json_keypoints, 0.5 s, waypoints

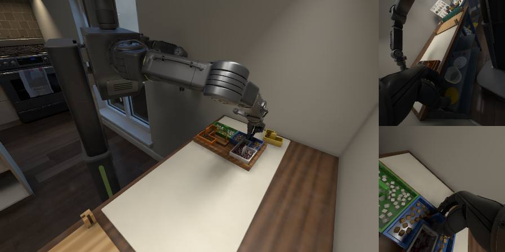R 544 -375 64, -7 -2 -100, 95 30 -7, 24, tips 13 21 104, 20 57 105, 6 57 105, -8 34 54, -18 32 50. L 414 81 169, 0 1 -100, 32 95 0, 24, tips 13 -21 104, 20 -57 105, 5 -57 105, -8 -34 55, -17 -32 50. Base. Camera -69 -778 534, 45 71 -54, 85 -52 4
{"right": {"points": [552.4, -372.9, 183.6, 522.9, -381.8, 65.6, 564.6, -368.6, 62.3], "thumb": [12.9, 20.9, 104.0], "index": [19.8, 57.3, 105.3], "middle": [5.8, 57.3, 105.1], "ring": [-8.0, 33.6, 53.5], "little": [-17.7, 32.3, 49.8]}, "left": {"points": [414.0, 80.1, 288.9, 420.6, 101.5, 169.0, 406.5, 60.2, 168.8], "thumb": [12.7, -21.1, 104.4], "index": [19.7, -57.1, 105.4], "middle": [5.4, -57.5, 105.4], "ring": [-8.0, -33.6, 55.0], "little": [-17.5, -32.3, 50.4]}, "base": [0.0, 0.0, 0.000]}

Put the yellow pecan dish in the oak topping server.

{"right": {"points": [579.6, -376.9, 216.5, 557.2, -396.9, 98.3, 598.2, -381.1, 96.0], "thumb": [13.0, 20.7, 104.1], "index": [19.8, 57.4, 105.3], "middle": [5.8, 57.4, 105.0], "ring": [-8.0, 33.6, 55.3], "little": [-17.4, 32.4, 49.8]}, "left": {"points": [414.0, 80.1, 289.0, 420.6, 101.4, 169.0, 406.5, 60.1, 168.9], "thumb": [12.6, -20.7, 104.4], "ring": [-8.1, -34.0, 54.8], "little": [-17.1, -32.4, 50.1]}, "base": [-0.1, 0.0, 0.000]}
